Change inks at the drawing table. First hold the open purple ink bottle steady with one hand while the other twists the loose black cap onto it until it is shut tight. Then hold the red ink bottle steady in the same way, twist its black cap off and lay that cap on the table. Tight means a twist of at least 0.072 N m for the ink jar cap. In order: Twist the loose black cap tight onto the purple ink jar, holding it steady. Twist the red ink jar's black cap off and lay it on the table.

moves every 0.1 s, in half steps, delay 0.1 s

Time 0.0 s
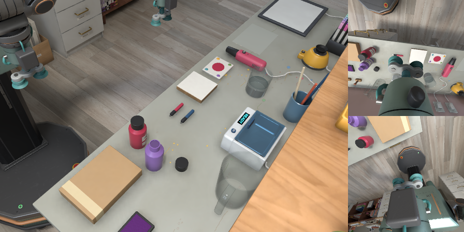C550 R429617369500600500430500429040e356551362 L500629454500600500570500571040e429546443

hold
R503506500503504498500 L503504490500496500500
R511516501505510493500 L506512475500488500500
R522530498507516487500 L510522454500478500500
R529540498511524481500 L515532435500468500500
R536550497516530478500 L518540420500462500500
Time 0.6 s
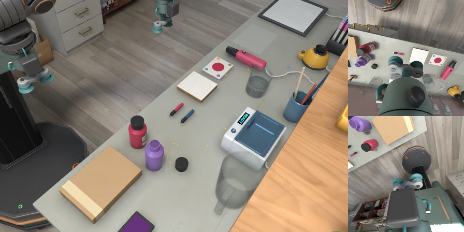C550 R433622369509599505422510438040e356555352 L502633445500600500558500581040e431548441

R540556499519532475500 L519544411500458500500
R544560501517534474500 L521546407500454500500
R544560501517536474500 L521546407499454498500
R542560502519536472500 L521546407499454498500
R542560502518534471500 L520548406499454498500
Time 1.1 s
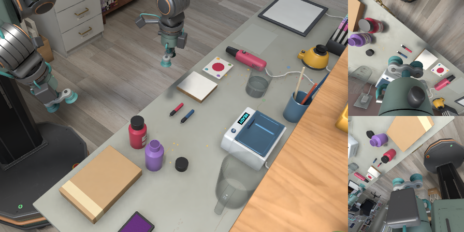C550 R445638370535593514413538469040e359570334 L507646420499600500520500598040e439555435

R543560499516536472500 L519548404499454498500
R543560499517536474500 L520546406499454498500
R542560502519534472500 L521546407500454500500
R542560502518534471500 L521548407500454500500
R538556500516536472500e521568478 L521548407500454497500
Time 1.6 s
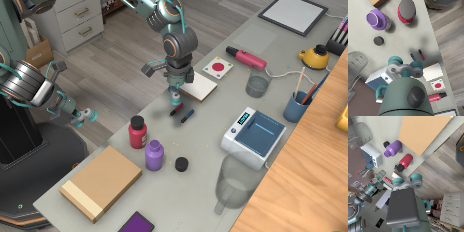C550 R456655370561578512421561506040e364586326 L513659394499600500476500597040e450569428

R533548500516536472500 L521548407500452497500
R531544501514530476500 L519550417499454498500
R534544501512522483500 L515556432499462498500
R537544504507512489500 L510562451499476498500
R535542503 L507564469499490498500
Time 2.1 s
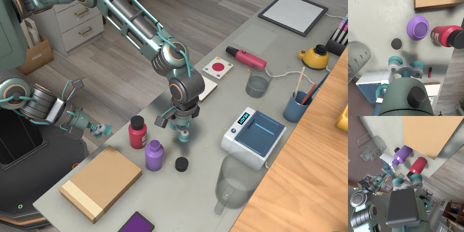C550 R466667370576565504437572531040e371601324 L517673374499600500443499582040e459588421

R530534502 L503556485
R522524503 L501542494
R513514500 L500524500
hold
L498502501
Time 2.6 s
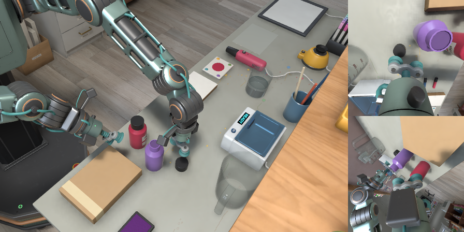C550 R471673370576564504438572531040e375606327 L518683372500600500442500581040e461595418

hold
L500500500
L500506500
L498516501
L500528503
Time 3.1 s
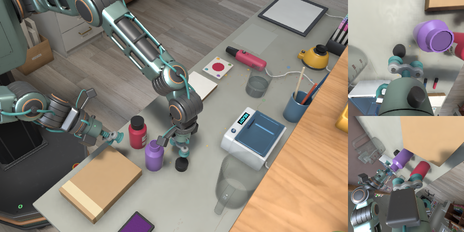C550 R471673370576564504438572531040e374606327 L517685372500600500442500581040e461596418

L500540503
L498544501
L498542501
L498534501
L500524500
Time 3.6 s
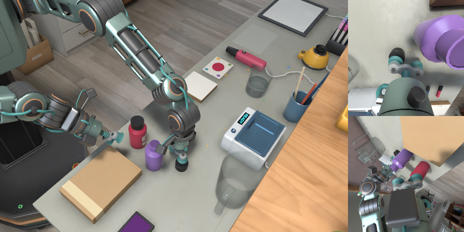C550 R471673370576564504438572531040e374606327 L517695373500600500442500581040e462603417

L500516500
L498514501500500500460
L500510500
L500506500
hold
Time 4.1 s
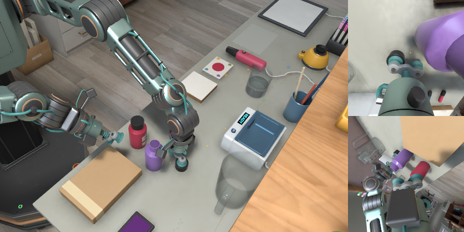C550 R471673370576564504438572531040e374606327 L517699373500600500442500581000e463605417

hold
hold
R503504500 L500496500
R506508501 L500492500
R508512501500502500500 L498476501
